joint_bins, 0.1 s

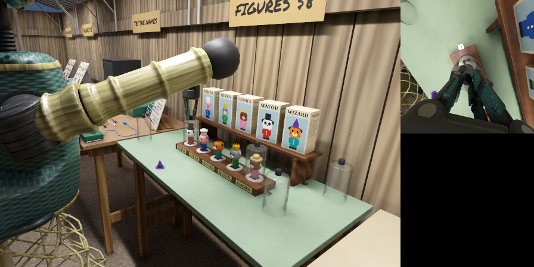R joints 110 16 77 93 109 82 19, 723 114 182, -1 0 -100, 81 -59 0, 16. Torso joints 541. Base. Camera 94 -955 505, 51 80 -32, 85 -53 2

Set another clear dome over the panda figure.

128 128 128 128 128 128 128 92 128 128 128 128
